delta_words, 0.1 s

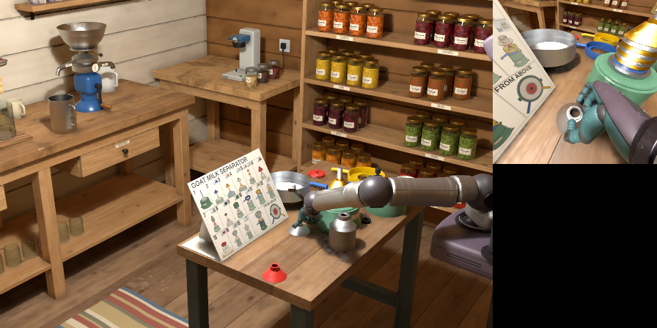R 201 1148 2121, -42 87 26, 52 0 85, 25, tips 17 19 106, 16 75 108, 6 44 74, -10 40 66, -21 39 59. Base. Camera 1178, 0 39 92, 100 0 0

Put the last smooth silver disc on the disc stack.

R down 1 near 1 close 14t501511500i502488500m499500500r500500500l500500500
